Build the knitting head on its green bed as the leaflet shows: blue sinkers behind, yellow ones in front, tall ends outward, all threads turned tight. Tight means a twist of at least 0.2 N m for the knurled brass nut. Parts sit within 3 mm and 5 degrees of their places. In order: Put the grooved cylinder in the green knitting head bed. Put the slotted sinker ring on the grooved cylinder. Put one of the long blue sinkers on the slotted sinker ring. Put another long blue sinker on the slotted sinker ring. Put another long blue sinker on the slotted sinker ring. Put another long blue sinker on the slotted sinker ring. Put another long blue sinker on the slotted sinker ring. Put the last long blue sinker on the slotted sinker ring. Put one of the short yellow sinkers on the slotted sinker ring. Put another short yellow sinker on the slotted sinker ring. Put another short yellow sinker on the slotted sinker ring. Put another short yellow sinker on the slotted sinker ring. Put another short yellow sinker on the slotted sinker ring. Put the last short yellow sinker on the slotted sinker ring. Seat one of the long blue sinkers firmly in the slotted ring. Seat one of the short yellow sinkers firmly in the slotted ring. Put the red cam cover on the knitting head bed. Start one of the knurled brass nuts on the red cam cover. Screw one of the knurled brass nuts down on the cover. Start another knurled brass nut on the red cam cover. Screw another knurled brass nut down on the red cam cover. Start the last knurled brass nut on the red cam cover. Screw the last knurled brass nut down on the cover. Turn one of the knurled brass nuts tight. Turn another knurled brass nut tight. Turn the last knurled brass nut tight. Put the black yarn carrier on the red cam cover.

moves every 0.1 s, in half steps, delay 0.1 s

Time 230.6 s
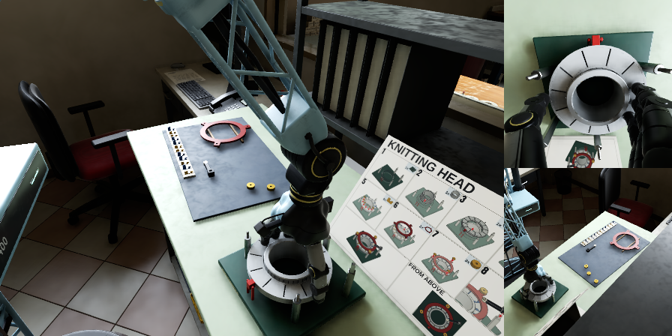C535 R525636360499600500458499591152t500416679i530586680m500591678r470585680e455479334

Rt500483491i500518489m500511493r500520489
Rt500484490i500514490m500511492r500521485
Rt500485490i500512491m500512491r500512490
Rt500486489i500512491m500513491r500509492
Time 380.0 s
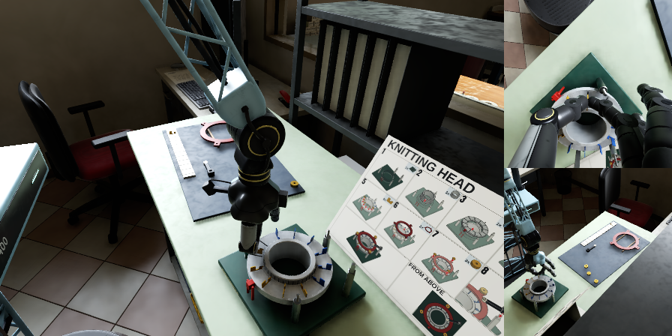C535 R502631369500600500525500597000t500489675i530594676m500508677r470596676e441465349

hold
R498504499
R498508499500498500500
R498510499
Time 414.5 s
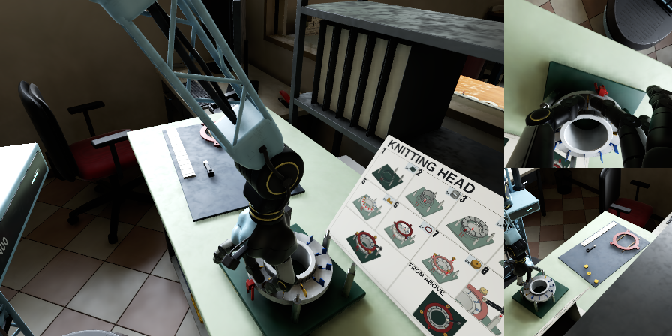C535 R507635348500600500428500570007t500482675i530606670m500513678r470608671e445472322

R500456500t500501500i500506496m500501500r500506496
R501444503i500511493r500507495
R507444508i500512492r500507495
R529448530i500510493m500501500r500507495
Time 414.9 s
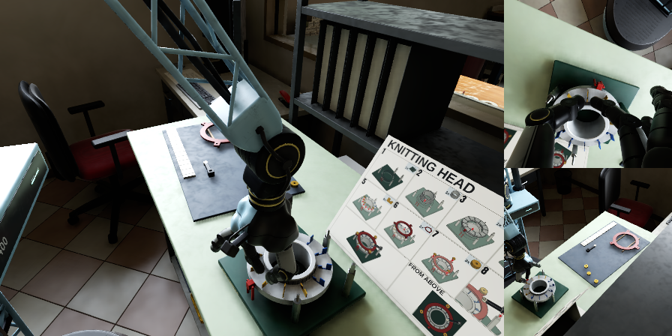C535 R508627349501600500428500570008t500483675i530613666m500514678r470613667e440468322

R549458549i500508493r500507494
R558486561i500506495
R554510556r500505496
R541518542r500505495
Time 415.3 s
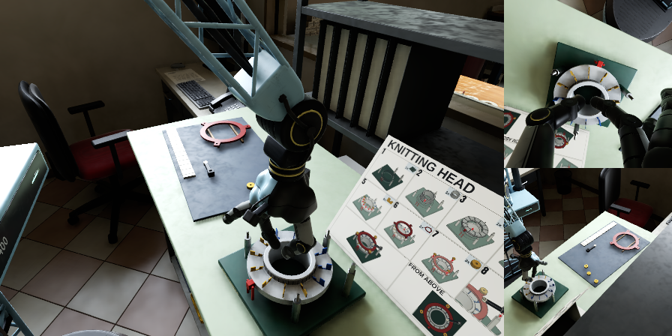C535 R517621359500600500428500570008t500483675i530623658m500514678r470616664e441468325

R528512529i500501499r500505496
R513506514r500505496
hold
Rr500505496
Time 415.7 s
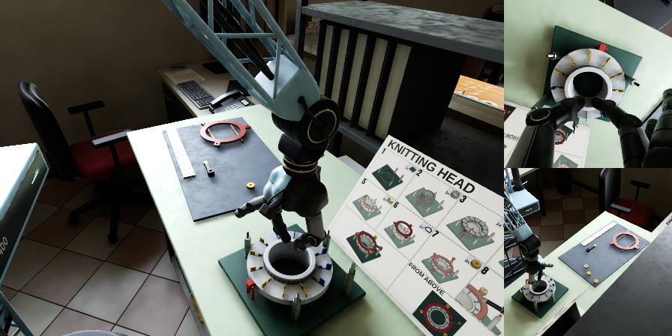C535 R522623364500600500428500570008t500483675i530624657m500514678r470621661e447473328

Rr500504496
Rt500499501m500502500r500503497
Rt500482505i500499501m500519504r500501499
Rt500447505i500497502m500553504r500498501
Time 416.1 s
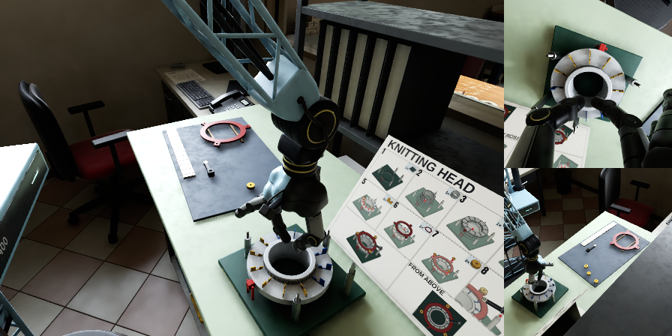C535 R522623364500600500428500570010t500482676i530625657m500515678r470624657e447472328

Rt500418493i500495503m500580494r500497502
Rt500415478m500583480r500495502
Rt500444479i500497501
Rt500466480m500531482
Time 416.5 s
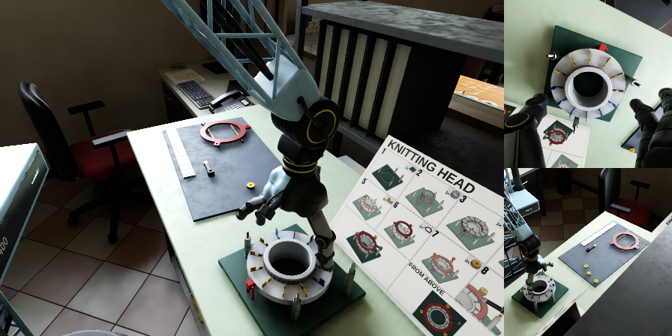C535 R522623364500600500428500570152t500404672i530619660m500599673r470620660e447472328

Rt500484489
Rt500492494m500505496
Rt500495496
Rt500497497
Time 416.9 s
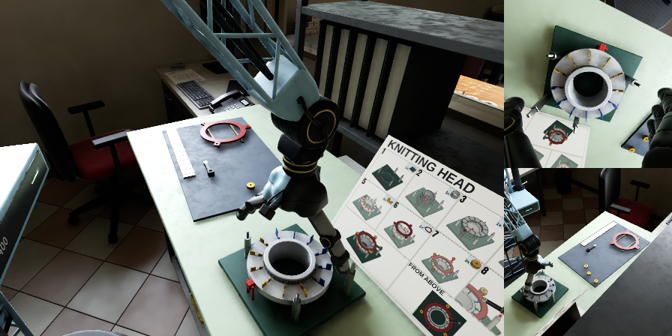C535 R522623364500600500428500570152t500383658i530618660m500618660r470618660e447472328

R497500505
R491502529500502500500
R483504561500504500500
R473506597498506499500
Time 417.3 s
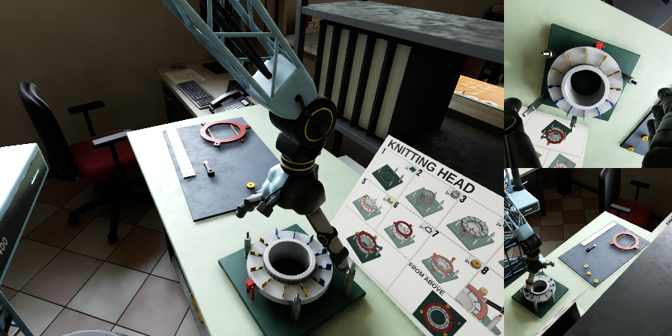C535 R521623367500600500429500570152t500381656i530618660m500618660r470618660e447472329

R466508622498508499500
R462510634500510500500
R461510636500510500500
R462510634500508500500
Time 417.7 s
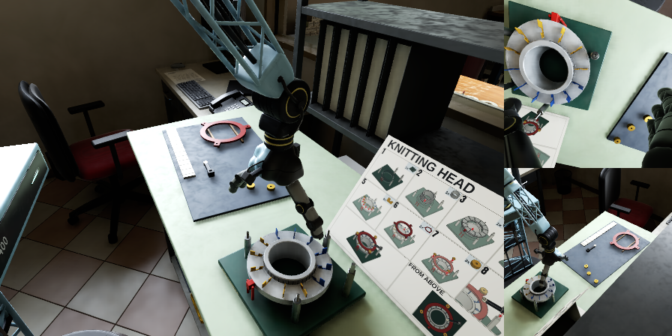C535 R514625392500600500434501575152t500381656i530618660m500618660r470618660e449472343

R461508636500508500500
R461510636500510500500
R462510634500510500500
R461510636500508500500
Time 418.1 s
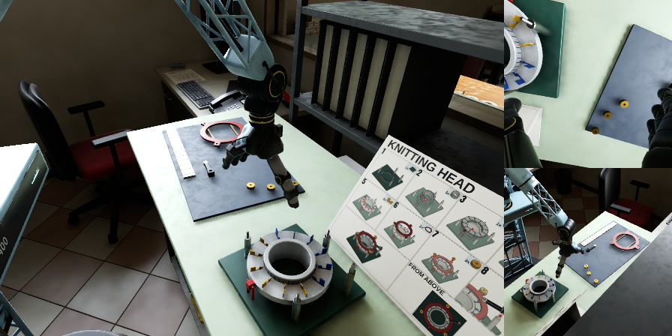C535 R506627419501600499439501579152t500381656i530618660m500618660r470618660e449474361

R463508637501508498500
R461510636501508498500
R460510633500508500500
R462510634500508500500
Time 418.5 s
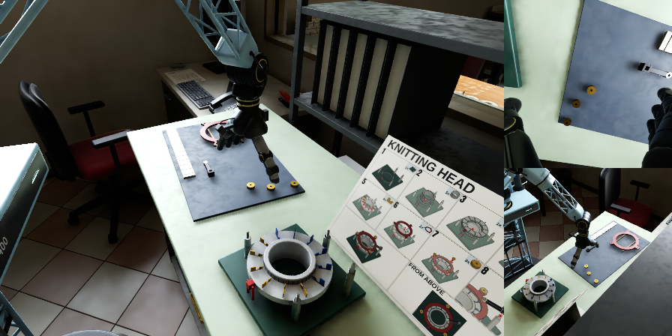C535 R498629447501600498444502583152t500381656i530618660m500618660r470618660e449478379

R463510635503510499500
R461510636503510499500
R462508634501508498500
R462510634501508498500
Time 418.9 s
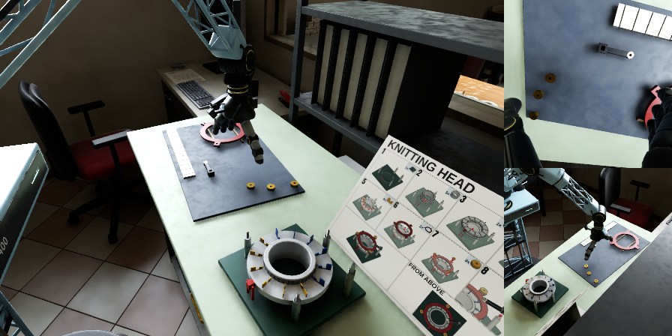C535 R491631475500600498450502587152t500381656i530618660m500618660r470618660e447486397

R461510636501508498500
R461510636500508500500
R461508636500508500500
R462510634501510498500
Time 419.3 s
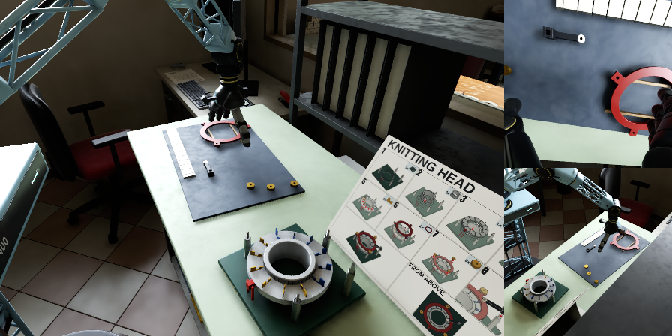C535 R483633503500600497455503589152t500381656i530618660m500618660r470618660e443496415

R463510632503510499500
R465510620503508499500
R473510601501506498500
R482516567501504498500
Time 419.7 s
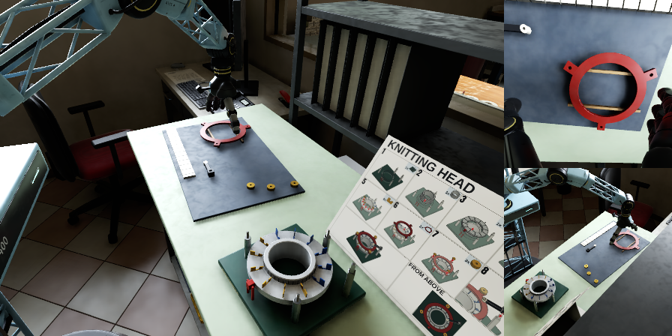C535 R475635528500600497461503592152t500381656i530618660m500618660r470618660e438511433

R490520540
R497514514
hold
hold
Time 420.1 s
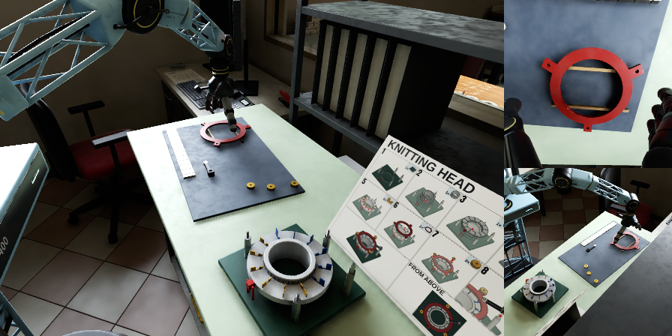C535 R473638536501600497463503593152t500381656i530618660m500618660r470618660e435521440

hold
R501504498
R501524498
R500546496500502500500
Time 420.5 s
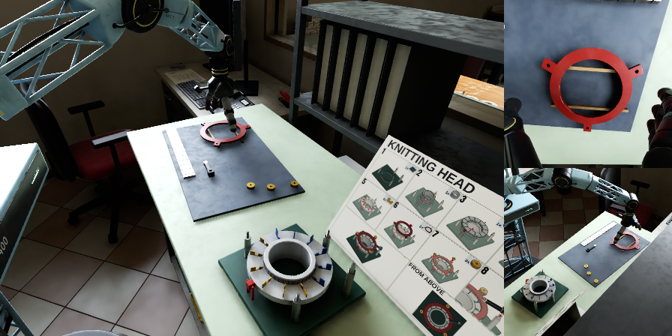C535 R473639536501600497463503593152t500381656i530618660m500618660r470618660e435520440

R500558496
R500552496
R501540494
R504526493
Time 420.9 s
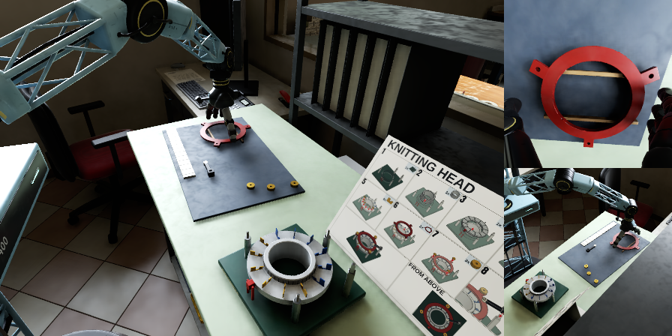C535 R473650535501600497463503593152t500381656i530618660m500618660r470618660e436526442

R503514495
hold
hold
hold
Rt500504504i500496502m500496502r500496502
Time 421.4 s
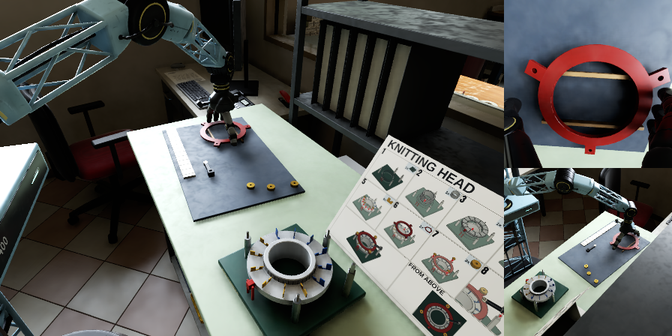C535 R474652534501600497463503593152t500381656i530618660m500618660r470618660e436527442

Rt500506505i500494503m500494503r500494503
Rt500506505i500494503m500494503r500494503
Rt500507506i500495504m500501500r500495504
Ri500495504m500501499r500495504
Rt500505504
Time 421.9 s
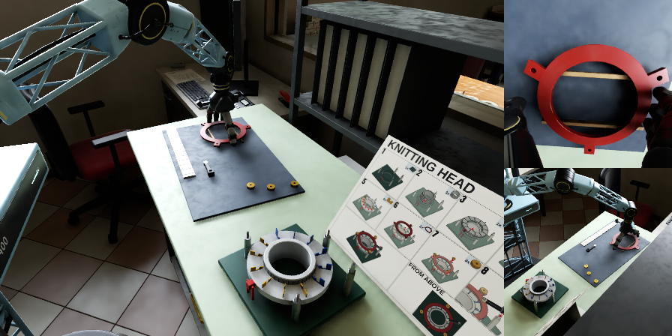C535 R474652534501600497463503593152t500386661i530612664m500613663r470612664e436527442

Rt500506505i500495504r500494504
Rt500506504i500498501r500493504
Rt500506504m500502499r500499501
Rt500507505
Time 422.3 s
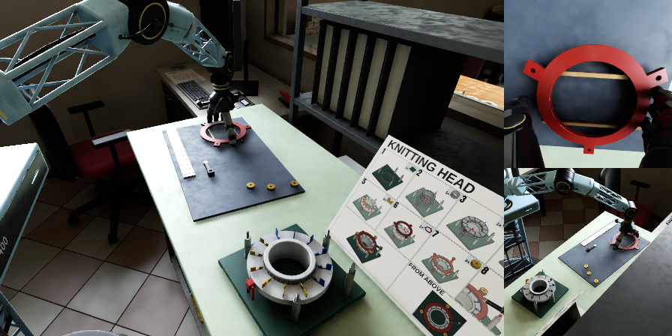C535 R474652534501600498463503593152t500392666i530608667m500613663r470607668e436527442

Rt500504503
Rt500504503
Rt500506504r500499500
Rt500506504
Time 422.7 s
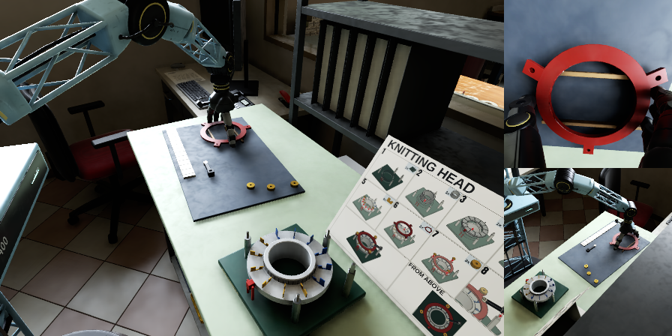C535 R474652534501600497463503593152t500398670i530608667m500615662r470608667e436527442

Rt500507504
Ri500497502m500498502r500496503
R500500500t500516507i500491505m500493505r500490506
Rt500526509i500485507m500488507r500484508
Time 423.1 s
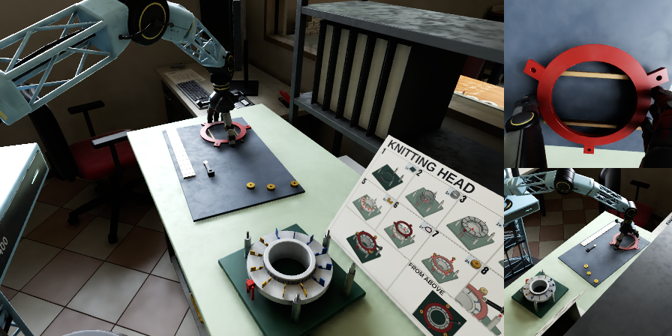C535 R474652534501600497463503593152t500402673i530608667m500614663r470607667e436527442

R500498500t500529510i500484508m500488507r500483508
R500496500
R500492500t500528509i500484508m500489506r500483508
R500488500
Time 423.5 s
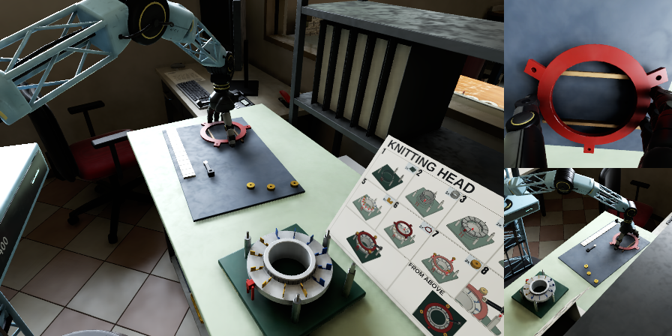C535 R474652534501600497463503593152t500404674i530607667m500611665r470606668e436526442

R500484500i500483508
R501484498
R501486498
R500490500
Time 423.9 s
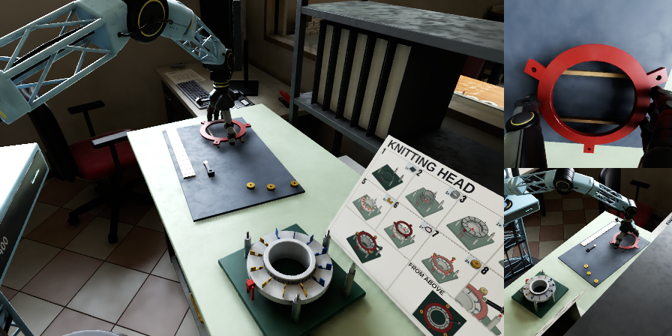C535 R474649534501600497463503593152t500404674i530607667m500611665r470606668e436525441

hold
hold
hold
R502476488
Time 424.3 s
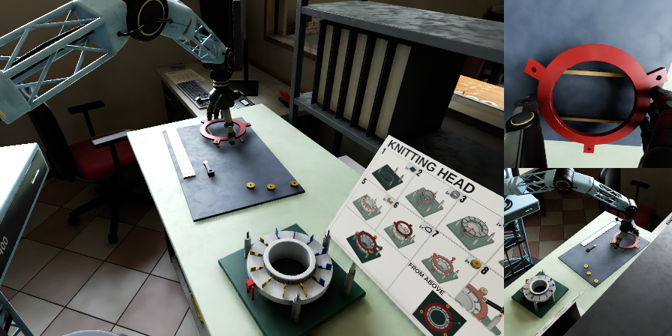C535 R474649534501600497463503593152t500404674i530607667m500611665r470606668e436525441

R508458473
R519454440501498498500
R527470408t500526509i500482508r500482508
R530478389500498500500
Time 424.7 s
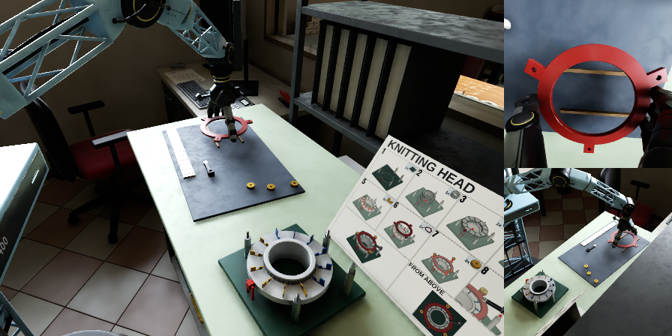C535 R476643526502600498463503593152t500404674i530607667m500611665r470606668e437517436

R532480386499498502500
R532480386499496502500
R533482384499496502500
R533480384
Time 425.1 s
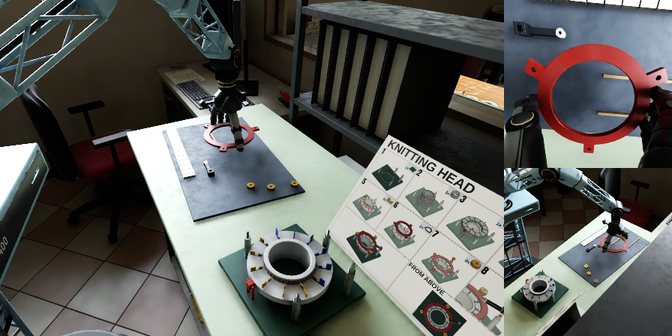C535 R483639503502600498460502592152t500404674i530606668m500611665r470605669e442502422

R533478384499498502500
R532480386499498502500
R532482386499496502500
R532482386
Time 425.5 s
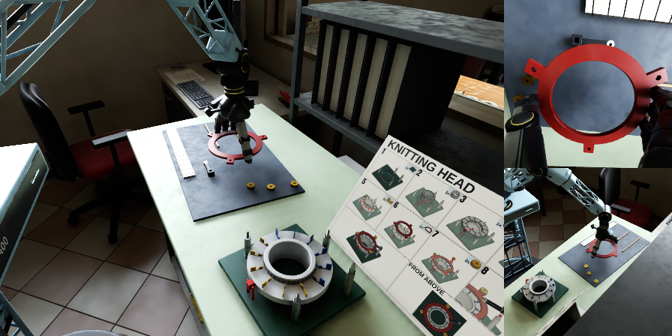C535 R489635479501600499459502591152t500404674i530606668m500611665r470605669e445491407

R534480387497498501500
R534480387497498501500
R532480386
R533482384500496500500
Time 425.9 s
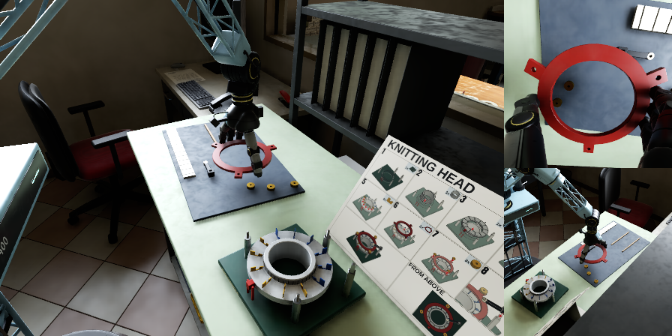C535 R496632456501600498456502590152t500404674i530606668m500611665r470605669e447482392

R533482384
R534482387
R534480387497498501500
R532482386497496501500
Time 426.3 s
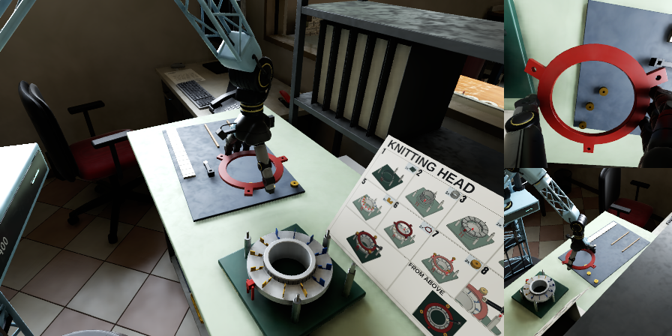C535 R503628433501600498455502589152t500404674i530606668m500611665r470605669e448476377

R532480386
R532482386500498500500
R532480386500498500500
R532482386500498500500
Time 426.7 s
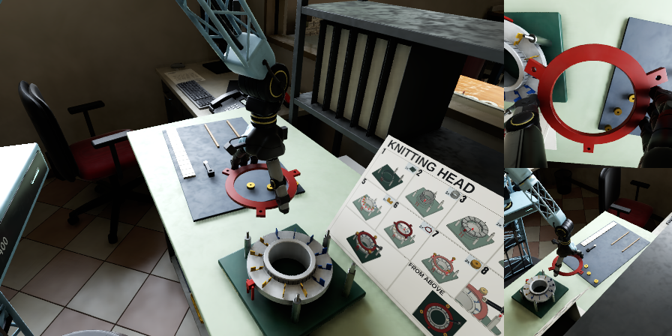C535 R510625409502600498452502588152t500404674i530606668m500610665r470605669e447472362

R532482386500498500500t500525509i500482509
R535482385499498502500
R534480387499496502500
R534480387
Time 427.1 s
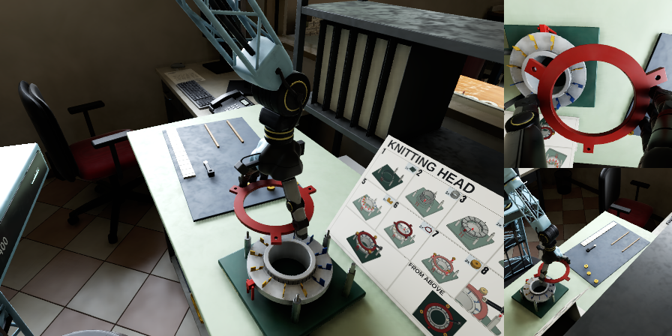C535 R516622386501600498451502587152t500404673i530606668m500610665r470605669e446469348

R532484390498498499500
R526500405
R521520427500498500500
R511532458
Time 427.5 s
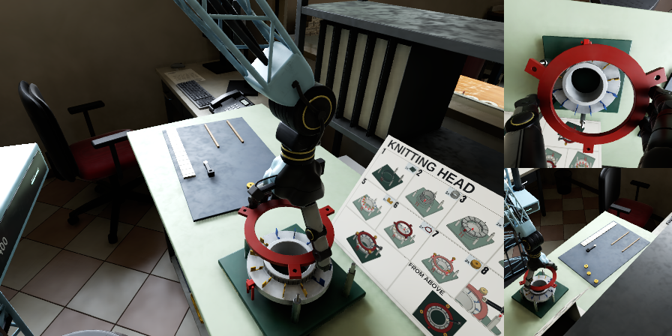C535 R522620365501600498449502586152t500403673i530606668m500610665r470605669e445469336

R505532482
R498520499
R499506502498500499500
hold
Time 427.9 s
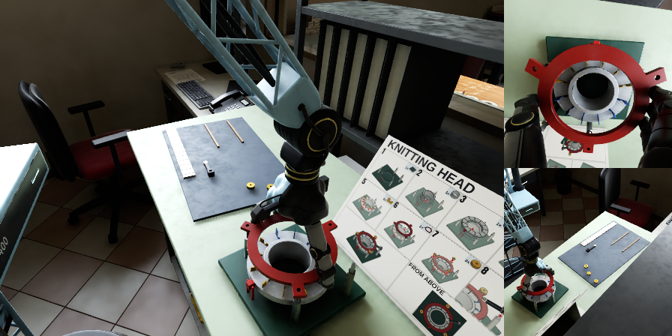C535 R523626361501600498448502586152t500403673i530606668m500610665r470604669e448473333

hold
hold
R499504502
R501508503497500501500
R500510504497498501500
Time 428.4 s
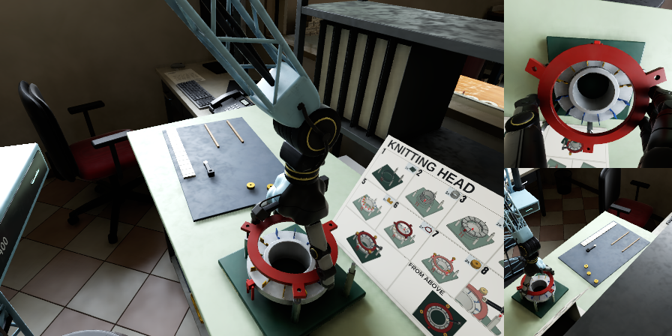C535 R523626361501600498448502586152t500403673i530606668m500610665r470604669e448473334

R502510505
R499510502
R500510500r500483508
R500510500
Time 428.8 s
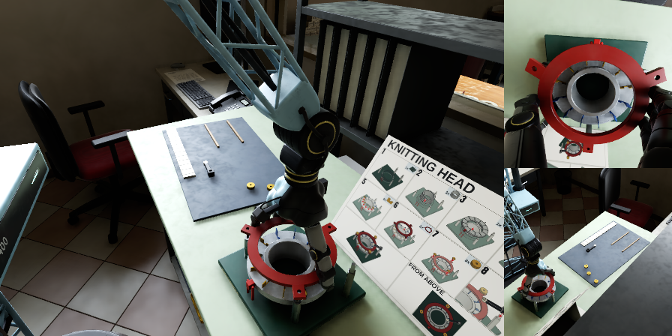C535 R524629362501600497448503585152t500403673i530606668m500610665r470604669e450474335

R500510500
R498510499
R500510500
R500510500
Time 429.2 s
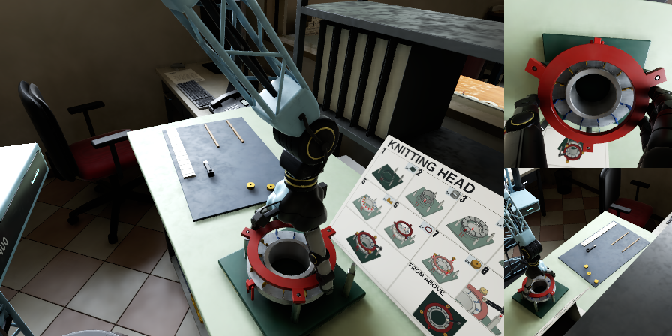C535 R523632362501600497448503585152t500403673i530605669m500610666r470604669e452476335

R500510500
R500510500
R500508500
hold
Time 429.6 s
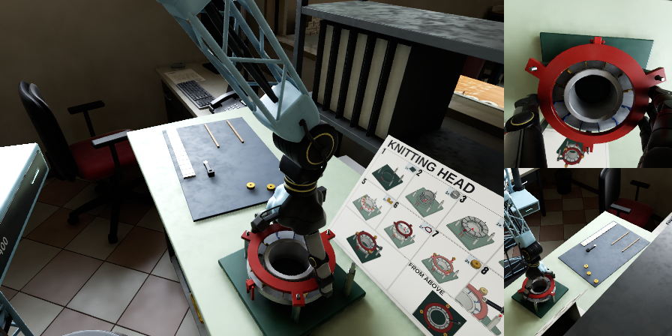C535 R524634362501600497448503585152t500403673i530605669m500609666r470604669e453477336

hold
R500504500t500517507i500488506m500494503r500488506
Rt500505502i500497502m500498501r500497502
Rt500499500i500501500m500501500r500501500
Ri500501499m500501499r500500499
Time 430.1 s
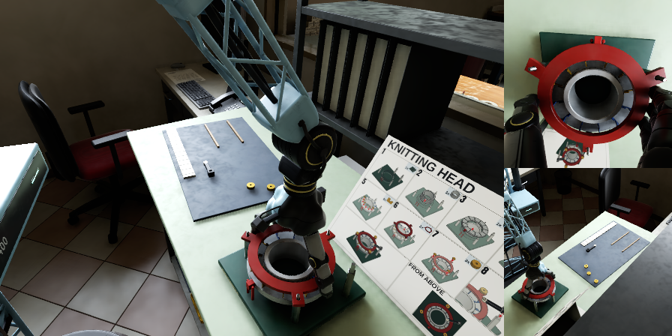C535 R524634362501600496448504585152t500402673i530606668m500610665r470605669e453477336

Rt500500499m500501499r500500499
Rt500500499i500500499m500501499r500500499
Rt500498498i500503497m500504497r500503497
Rt500489492i500508494m500507495r500508494
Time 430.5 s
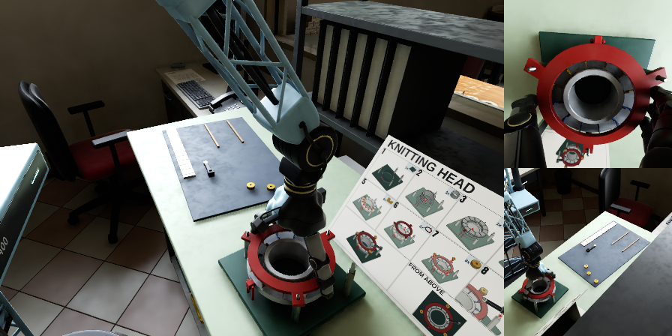C535 R524634362501600497448503585152t500401672i530608667m500612664r470606668e453477336

Rt500481485i500512492m500507496r500513492
Rt500482486i500509495
Rt500488490m500503498r500506497
Ri500502499
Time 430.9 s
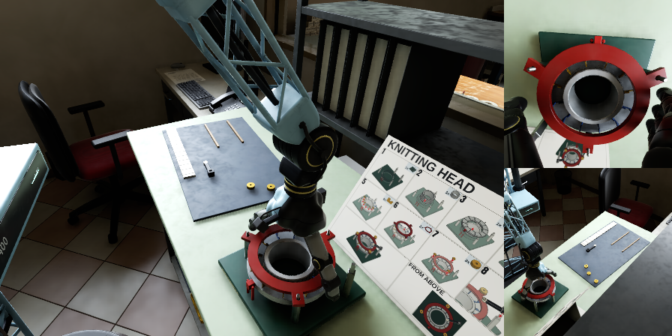C535 R524634362501600497448503585152t500385659i530618660m500619660r470618660e453477336

R498496499r500499500
R498480499i500498501
R500462500
R500448500
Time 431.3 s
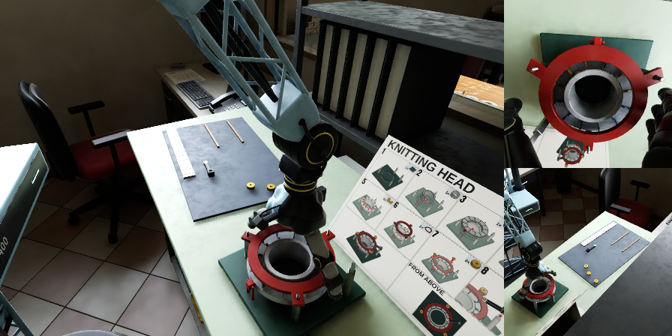C535 R523632362501600497448503585152t500381656i530618660m500617661r470616661e452476335

R500444500m500501500r500502499
R500454500m500501500
R500468500m500499500
R500486500
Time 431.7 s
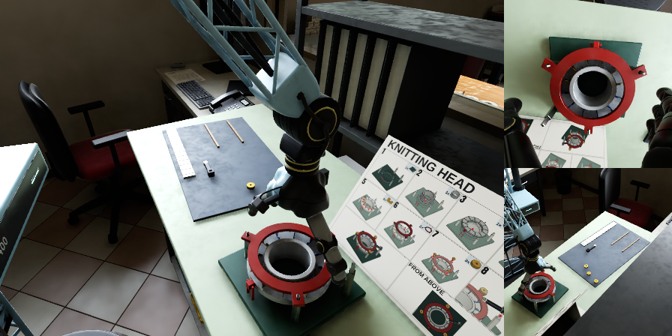C535 R523622362501600497448503585152t500381656i530617661m500619660r470617661e447471335

R500494500m500499500
hold
Rm500502499
R501496503t500501501i500497501m500497501r500497501
R500484516500498500500t500505504i500494503m500493504r500493503
